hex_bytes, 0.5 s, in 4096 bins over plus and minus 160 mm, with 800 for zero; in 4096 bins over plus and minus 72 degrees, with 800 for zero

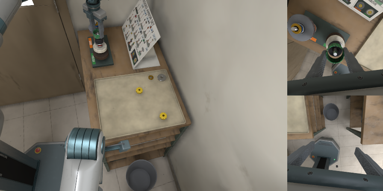R -91 678 122, 0 100 0, 7 0 -100, 128. L -202 791 886, 0 100 0, 78 0 -62, 52. Base. Camera 1020, 7 85 51, 100 -8 0

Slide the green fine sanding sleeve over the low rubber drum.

8008008008008008000007F67FC83E8018068079F4800800800
